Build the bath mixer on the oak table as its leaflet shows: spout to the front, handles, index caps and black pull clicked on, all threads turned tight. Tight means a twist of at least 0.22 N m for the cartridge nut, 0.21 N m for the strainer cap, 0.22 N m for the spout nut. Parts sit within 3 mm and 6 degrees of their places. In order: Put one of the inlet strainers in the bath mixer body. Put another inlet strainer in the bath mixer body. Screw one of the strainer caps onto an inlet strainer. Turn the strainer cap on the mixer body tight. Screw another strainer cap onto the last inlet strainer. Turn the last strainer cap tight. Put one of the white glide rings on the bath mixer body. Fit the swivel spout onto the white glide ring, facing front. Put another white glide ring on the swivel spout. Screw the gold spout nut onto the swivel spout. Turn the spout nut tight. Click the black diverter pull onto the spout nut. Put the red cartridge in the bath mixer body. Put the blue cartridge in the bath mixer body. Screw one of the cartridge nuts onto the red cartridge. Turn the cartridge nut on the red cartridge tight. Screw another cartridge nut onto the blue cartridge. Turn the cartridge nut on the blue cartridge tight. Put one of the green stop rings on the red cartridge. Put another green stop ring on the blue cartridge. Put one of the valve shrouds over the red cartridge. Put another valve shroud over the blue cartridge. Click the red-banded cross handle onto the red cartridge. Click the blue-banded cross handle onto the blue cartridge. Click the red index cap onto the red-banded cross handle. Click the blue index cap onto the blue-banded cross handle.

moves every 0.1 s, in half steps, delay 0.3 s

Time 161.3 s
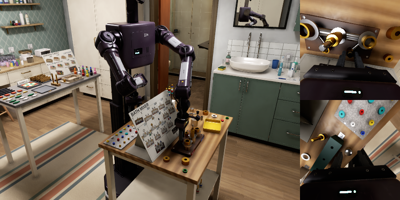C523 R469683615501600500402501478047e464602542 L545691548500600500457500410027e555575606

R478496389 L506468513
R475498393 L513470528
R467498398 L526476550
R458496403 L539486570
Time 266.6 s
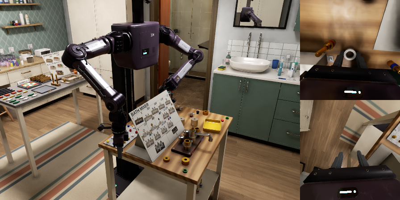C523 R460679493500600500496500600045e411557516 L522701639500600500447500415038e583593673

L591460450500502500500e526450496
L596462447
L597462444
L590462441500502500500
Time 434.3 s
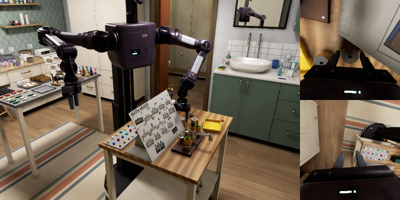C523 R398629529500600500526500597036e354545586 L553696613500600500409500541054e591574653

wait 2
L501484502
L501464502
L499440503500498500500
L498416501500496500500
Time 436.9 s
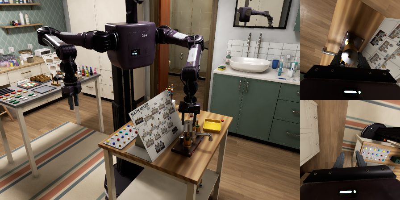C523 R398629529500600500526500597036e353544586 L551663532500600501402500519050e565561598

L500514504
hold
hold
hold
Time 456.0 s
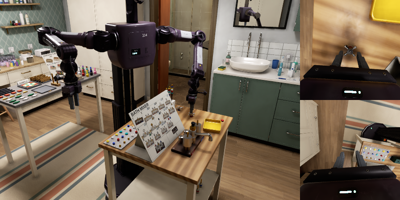C523 R398629530500600500526500597036e354544585 L576692643500600500470500405043e587563689

L499502503
L499508503500502500500
L498518501
L499528498500502500500
L499534498500502500500e510516468
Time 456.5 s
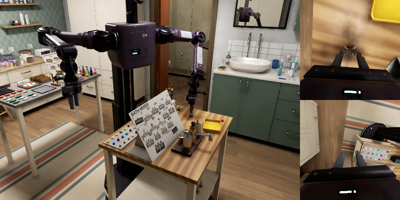C523 R398629530500600500526500597036e354544585 L576693643500600500470500405043e587564688

L500530500500502500500
L500518500
L497508502
hold
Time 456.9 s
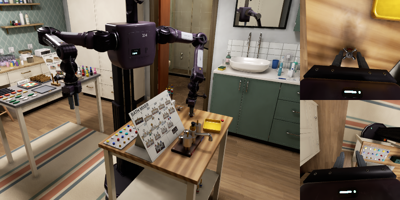C523 R398629529500600500526500597036e354544585 L576700642500600500468500405043e589567682

hold
L499498503500500500478
hold
L500500500
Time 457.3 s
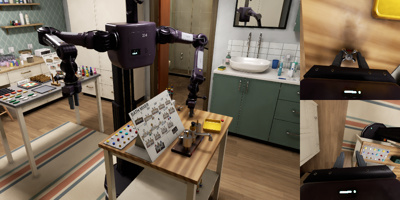C523 R398629530500600500526500597036e354544585 L576701642500600500468500405043e589568682

hold
hold
hold
hold
L498498501500500500492
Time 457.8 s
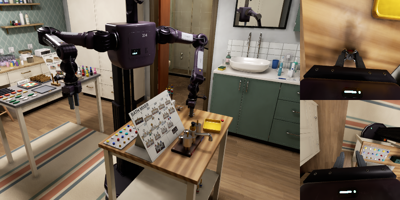C523 R398629530500600500526500597036e354544585 L576701642500600500468500405029e589568682

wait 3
L500486500
L498470497500498500500
L494454480500496500500
L490442461500494500500
L485440434500490500500
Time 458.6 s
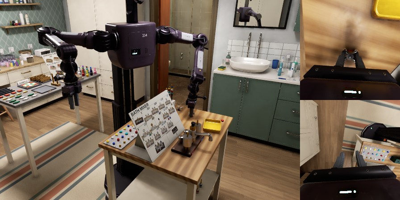C523 R398629530500600500526500597036e354544585 L576700642500600500468500405028e589567682

L479446414500488500500
L478452401500486500500
L476458397500486500500
L476462397500484500500e515508411
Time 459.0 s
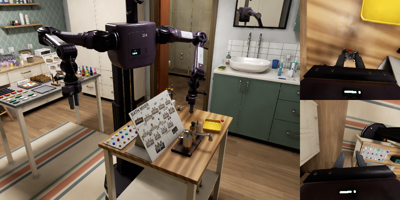C523 R398629530500600500526500597036e354544585 L573687631500600500474500403028e590565680

L475462400500484500500
L475460400500484500500
L476460397500482500500
L477462399500482500500
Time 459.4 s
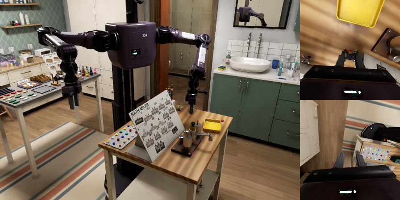C523 R398629529500600500526500597036e354544585 L568678607500600500486500401028e593567662

L477462399500482500500
L477462399499484498500e479494407
L477462399497484499500e473490408
L477460399498484501500
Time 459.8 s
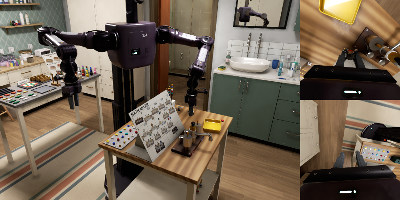C523 R398629529500600500526500597036e354544586 L564670587500600500497500400028e592568647

L475460400500484500500
L477464399500486500500e450474406
L478470401500486500500e442470407
L480486408497488499500e439488422
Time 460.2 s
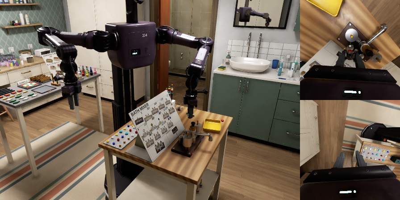C523 R398629529500600500526500597036e354544586 L558661561500600500512500401028e584566622

L481506425497490499500e436494429
L489530448e444504448
L494542468497496499500e455524462
L498542489
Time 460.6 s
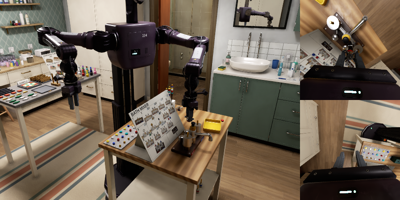C523 R398629529500600500526500597036e353544586 L552657539500600500522501402028e571562604

L500530500
L502512503500500500500
hold
hold
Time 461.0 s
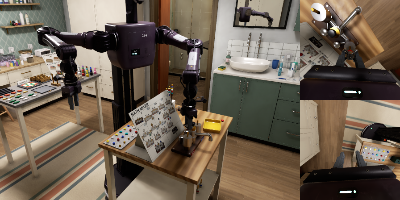C523 R398629529500600500526500597036e353544586 L551665532500600500525500403028e565566599

hold
hold
hold
hold
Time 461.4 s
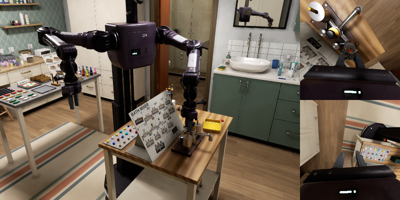C523 R398629529500600500526500597036e353544586 L551666532500600500525500403028e564566599

hold
L501498506
hold
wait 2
L500498504500498500500
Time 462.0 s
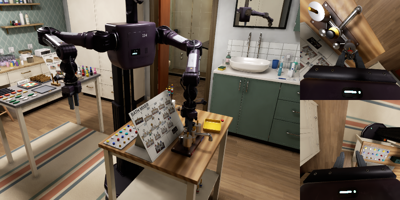C523 R398629529500600500526500597036e354544586 L551666533500600500525500403028e565566599

L499500506500496500500
L499502506500496500500
L500506504
L502508503
L500508504
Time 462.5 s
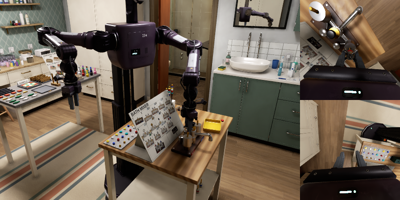C523 R398629529500600500526500597036e354544586 L551667533500600500526500404028e565567599

L499506503
L500506504
L500508504
L500508504
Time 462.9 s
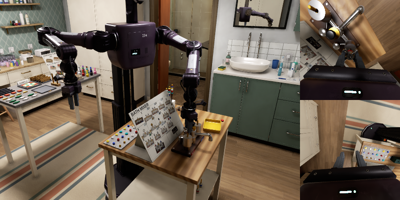C523 R398629529500600500526500597036e354544586 L551669533500600500527500404028e564568599

L500508504
L500508504
L500508504
L500508504
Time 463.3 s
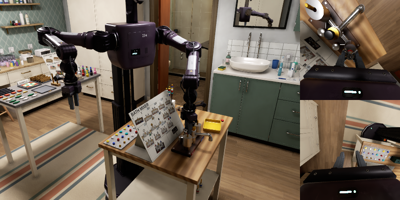C523 R398629529500600500526500597036e354544586 L551671533500600500527500404028e563569599

L500508504
L500506504
L500504504
hold
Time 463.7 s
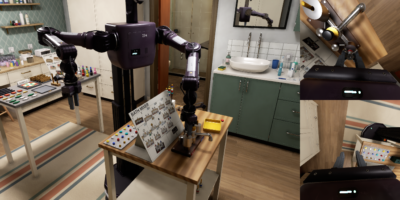C523 R398629529500600500526500597036e353544586 L551673533500600500527500404028e562570598

L500500504
hold
hold
L500504504500500500490
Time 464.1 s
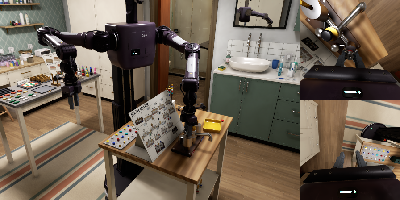C523 R398629529500600500526500597036e354544586 L551674533500600500527500404028e562571598

L500508504
L500512504
L500516504
L500518504
L500522504
hold
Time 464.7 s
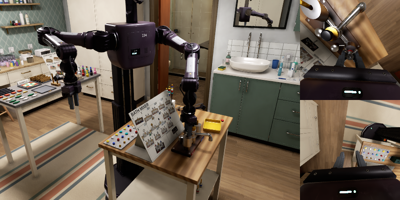C523 R397629530500600500526500597036e354544586 L551674533501600500527500404028e561571598

hold
hold
L501524506
hold
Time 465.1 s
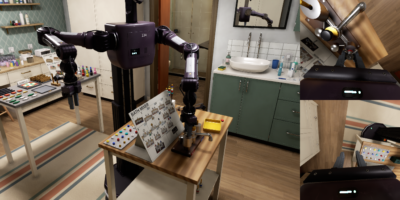C523 R397629530500600500526500597036e354544585 L551674533500600500527500404028e561571598

L501526506
L501528506
hold
L503528505
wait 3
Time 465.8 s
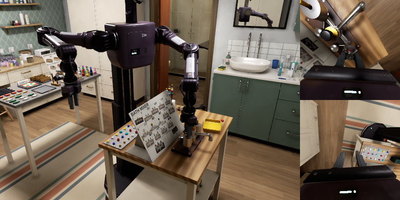C523 R397629530500600500526500597036e354544585 L551674533500600500527500404028e561572598

L502514503
L502502503
L500496504
L500492504
hold
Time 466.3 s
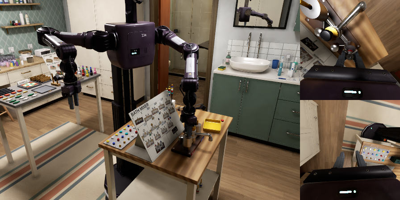C523 R398629530500600500526500597036e354545585 L551674533500600500527500404028e561571598

hold
hold
hold
hold
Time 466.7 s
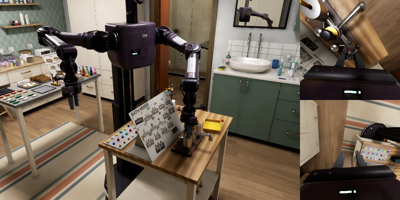C523 R398629529500600500526500597036e353545586 L551674533500600500527500404028e562571599

L500498504500500500500
hold
hold
hold
hold
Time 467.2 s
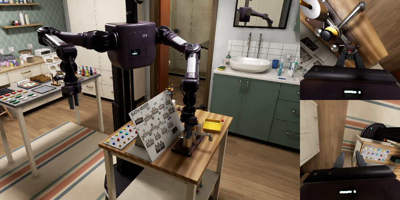C523 R398629529500600500526500597036e353544586 L551674533500600500527500404028e562571599

hold
hold
hold
L500498504500500500513
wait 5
L499494503
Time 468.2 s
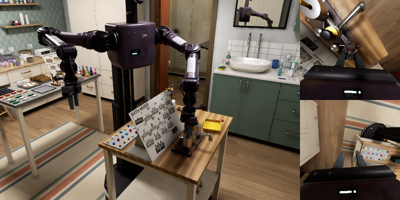C523 R398629529500600500526500597036e353544586 L551674533500600500527500404035e562571599

L499480503
L501460506
L503440512500496500500
L503430527500494500500
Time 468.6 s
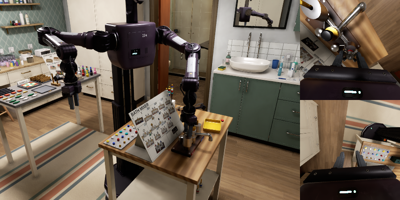C523 R398629529500600500526500597036e354544586 L551672533500600500527500404041e563570599

L502444553501492502500
L504466578501488502500
L504490601500486500500
L505510617500484500500e558502577
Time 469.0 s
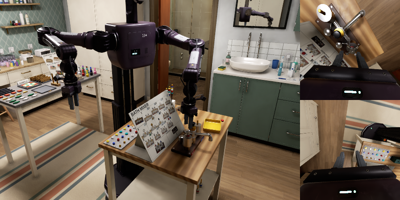C523 R398629529500600500526500597036e353544586 L551659539500600500531500405041e572564605

L504522623500482500500e551510586
L502526619501482502500e542516585
L502528619501482502500e534512585
L504528620500480500500
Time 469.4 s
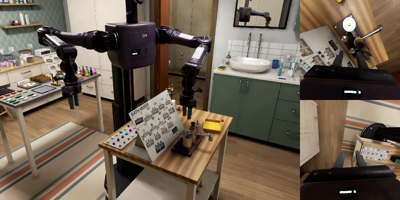C523 R398629530500600500526500597036e354544586 L553660563501600499543499410041e585564623

L504528620500478500500
L504528620501478502503
L504528620501480502500
L504528620500480500500
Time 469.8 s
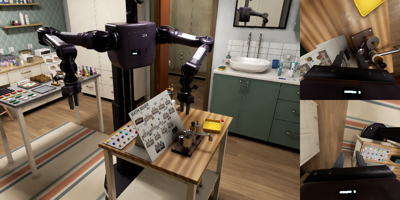C523 R398629529500600500526500597036e354544586 L553667589500600500556499417041e592567644

L504528620500478500500
L504528620500478500500
L503526618500480500500
L503526618500482500500
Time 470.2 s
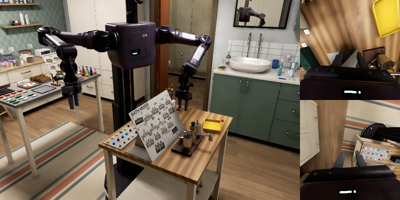C523 R398629529500600500526500597036e354544586 L554673615500600500569500428044e592567669

L503528618500482500500
L505528617500482500500
L505530617500484500500
L504532611500486500500
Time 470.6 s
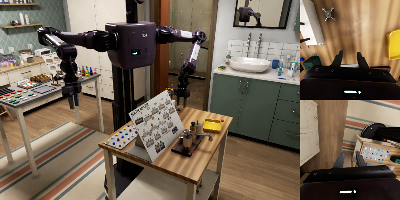C523 R398629530500600500526500597036e354544585 L555679642500600500579500439044e585561693

L503534595500488500500
L504536573500492500500
L502532544
L499524517
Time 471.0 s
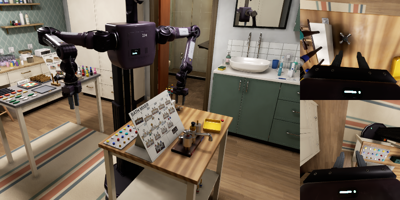C523 R398629530500600500526500597036e354545585 L556686666500600500586500448044e578554704

L499514503
L500504500
hold
hold
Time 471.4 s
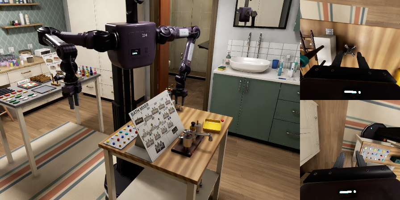C523 R398629530500600500526500597036e354545585 L556692671500600500586500449044e580556703

hold
hold
hold
hold
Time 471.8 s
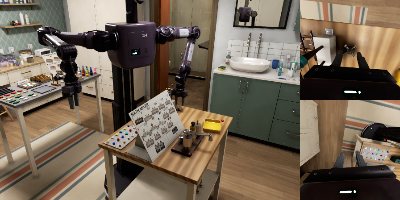C523 R398629530500600500526500597036e354545585 L556692671500600500586500450044e580556703

L497500499
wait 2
L500502500
L500510500500502500500
L498518501500506500500
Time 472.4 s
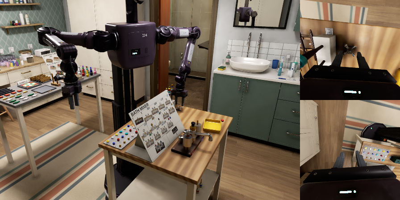C523 R398629530500600500526500597036e354545585 L556692671500600500586500450044e580556702

L497528502500508500500
L498534501500508500500
L499530503
L500520500
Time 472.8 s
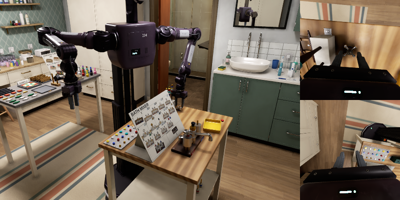C523 R398629530500600500526500597036e354545585 L556696671500600500584500446044e582560699

L498508501
hold
L499500503499500498477
hold
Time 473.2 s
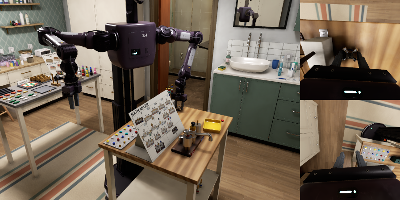C523 R398629530500600500526500597036e354545585 L556701671500600501583500445044e583564696

hold
hold
hold
hold
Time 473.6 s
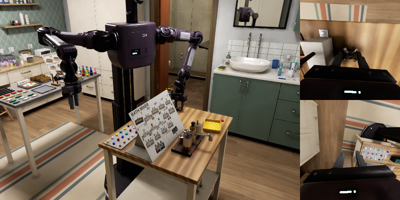C523 R398629530500600500526500597036e354545585 L556701671500600500583500445033e583564696

hold
L498498501498500501492
hold
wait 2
L501486497
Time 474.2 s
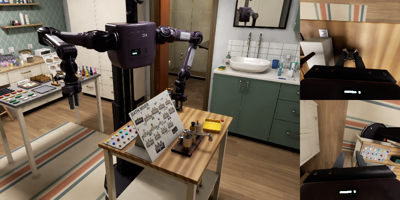C523 R398629530500600500526500597036e354545585 L556701671500600500583500445028e583564696

L503472486502504499500
L504462462500508500500
L508458438500510500500
L514456413500516500500
